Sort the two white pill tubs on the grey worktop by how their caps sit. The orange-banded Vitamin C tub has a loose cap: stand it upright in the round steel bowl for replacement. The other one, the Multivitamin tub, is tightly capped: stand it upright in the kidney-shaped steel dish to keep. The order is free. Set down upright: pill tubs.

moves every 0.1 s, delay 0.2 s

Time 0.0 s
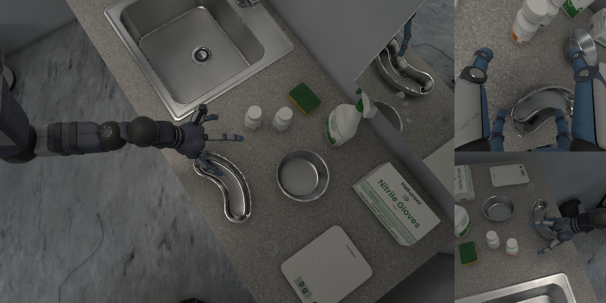C576 R492706309564576508508504400150t500414647i586500647m500586647r414500647e386649296

hold
R503496500t500504500i496500500m500496500r504500500
R507489501500499499500t500507500i493500500m500493500r507500500
R515479503499499497500t500510500i490500500m500490500r510500500
R524469506499498497500t500510500i490500500m500490500r510500500
R531463507499497498500t500509500i490500500m500490500r511500500
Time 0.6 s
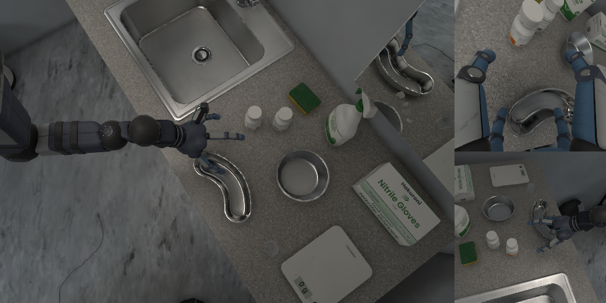C576 R494702309565575508508504400145t500419647i580500647m500580647r420500647e387650296

R534462508498497499500t500507500i489500500m500489500r511500500
R533467510498496501500t500505500i489500500m500489500r511500500
R531475512498496504500t500505500i489500500m500489500r511500500
R523488509498497505500t500506500i489500500m500489500r511500500
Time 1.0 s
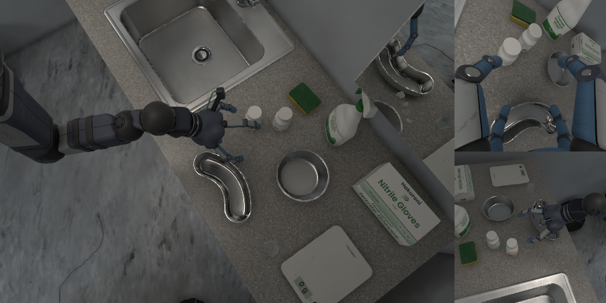C576 R508686313567574510513501401121t500431647i568500647m500568647r433500647e399654297

R512501508499498505500t500507500i496500500m500496500r504500500
R504506505500499504500t500508500i496500500m500496500r504500500
Ri500500499m500500499r500500499
R500501501t500506500i484500498m500484498r516500498
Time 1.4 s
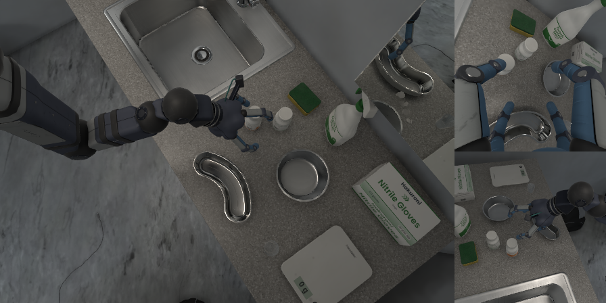C576 R516683316561579511517500401104t500438647i558500647m500558647r443500647e415657299

Rt500498500i499500500m500499500r501500500
Rt500500499i501500500m500501500r499500500
Rt500503499i500500501m500500501r500500501 B502505500
Rt500504500i503500500m500503500r497500500 B508516500
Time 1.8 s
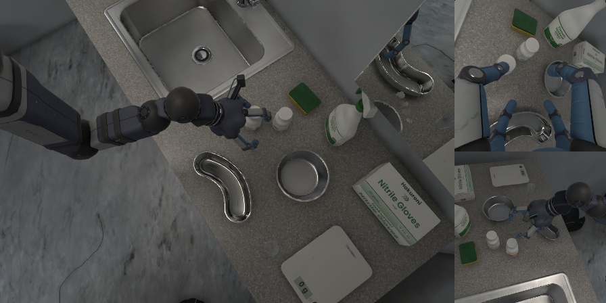C576 R516684317560579511517500401092t500442647i551500646m500551646r450500646e416657299

Rt500502500 B514527500
Ri503500500m500503500 B516531501
B512525501
hold
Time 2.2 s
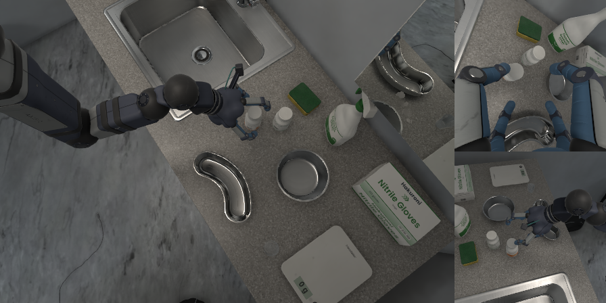C576 R515684324560579511517500401092t500445647i554500647m500554647r447500647e415657306

hold
hold
hold
hold
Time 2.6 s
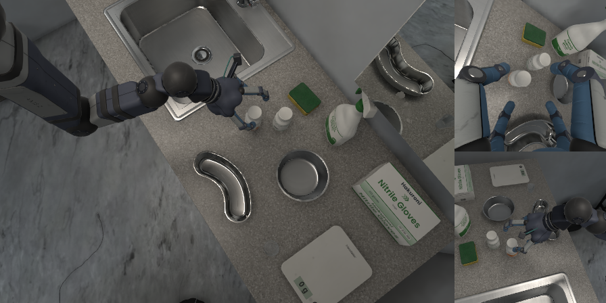C576 R514684331560579511517500401094t500445646i555500647m500555647r445500647e414657313

hold
R501501500
R503507501
R507516502
R511530502
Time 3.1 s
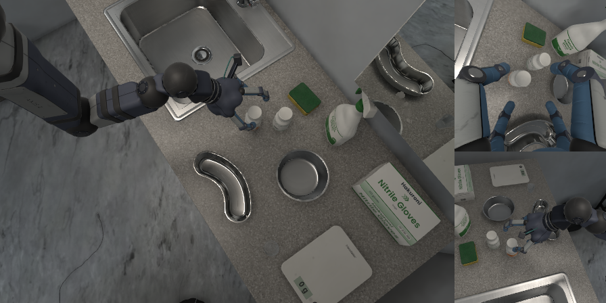C576 R514684331560579511517500402094t500445646i555500647m500555647r445500647e414657313

R513540503
R510543503
R505541501499499500500
R501531500
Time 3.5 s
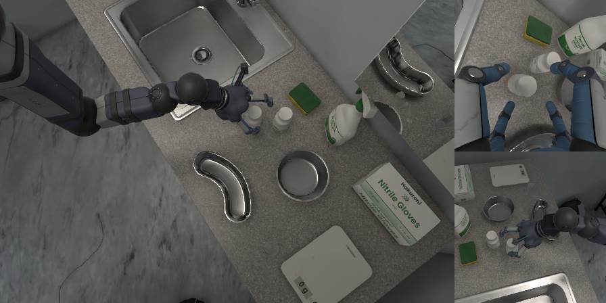C576 R519698332560579511517500402094t500445646i555500647m500555647r445500647e416657313

R500519500500500500500
R500509500
hold
hold
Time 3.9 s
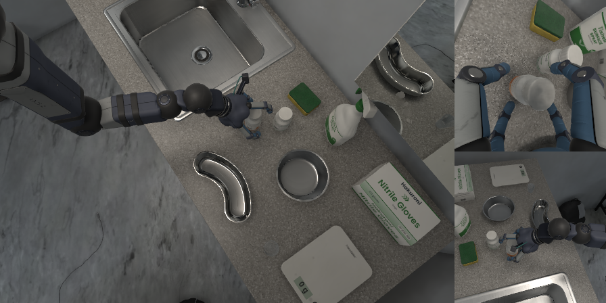C576 R520710332560579511518500402094t500445646i555500647m500555647r445500647e417657313

hold
Rt500522500m500485500
Rm500486501
Rt500520500m500487501
Rm500487500
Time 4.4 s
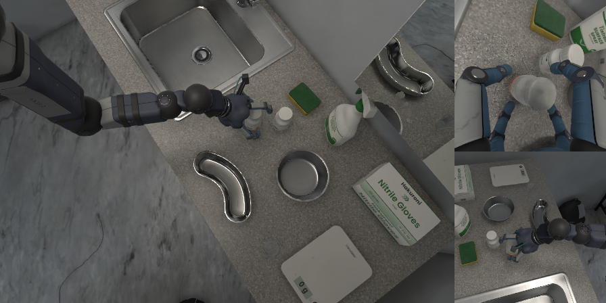C576 R520710332560579511518500402078t500455647i555500647m500549647r445500647e417657313

Rm500487499
hold
hold
Rt500501500m500495499
